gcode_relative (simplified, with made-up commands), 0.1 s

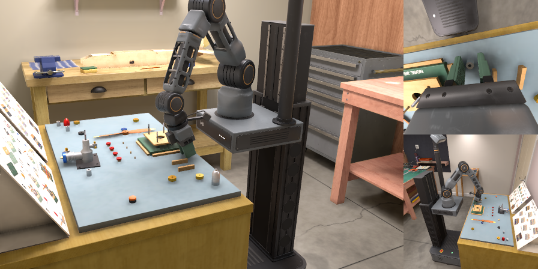R 339 164 37, -34 0 -94, 1 100 0, 28. Base. Camera 852 1285 550, -42 -84 -34, -90 44 2

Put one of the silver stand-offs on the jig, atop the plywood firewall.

G91 G1 X0.1 Y0.2 Z-0.7 A0.0 B0.0 C0.0 S0.4
